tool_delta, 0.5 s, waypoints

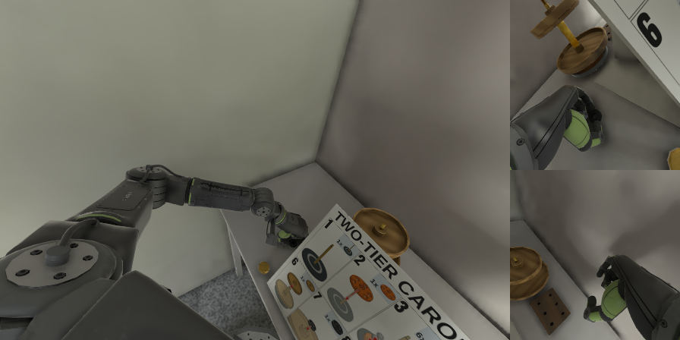R 498 337 100, -15 98 14, 63 -1 78, 26, tips 16 19 106, 17 75 108, 6 44 74, -10 40 66, -22 39 59. L 126 644 304, 0 100 -9, -100 0 -2, 12, tips 17 -28 106, 17 -65 108, 7 -44 69, -10 -40 61, -21 -40 55. Base. Camera 641, 0 70 71, 100 0 0

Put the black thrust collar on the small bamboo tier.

R500500500500500500499t500499500i500500500m500500500r500500500l500500500 L500488435500500500488t500493497i501508497m500500495r500499495l500499497 B500500500
